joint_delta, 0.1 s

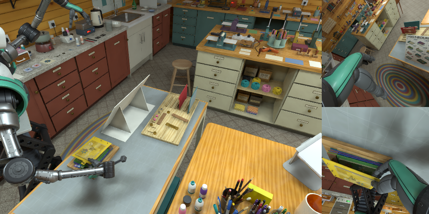R joints -14 57 5 79 103 -102 68, 250 -386 84, -20 98 -3, -16 -7 -99, 0, tips 14 40 123, 23 54 125, 6 55 125, -10 43 56, -22 41 51. L joints 101 44 -50 86 69 -108 33, 505 226 584, 0 0 -100, -100 0 0, 96, tips 15 12 123, 21 -106 124, 4 -106 125, -13 -107 122, -28 -104 102. Torso joints 351. Base. Camera 158 -1153 977, 45 65 -61, 82 -57 1

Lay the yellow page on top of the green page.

R519507479502490492536499t503535481i496480490m499482490r500500500l501499501 L500500500499500500500500 B500500500
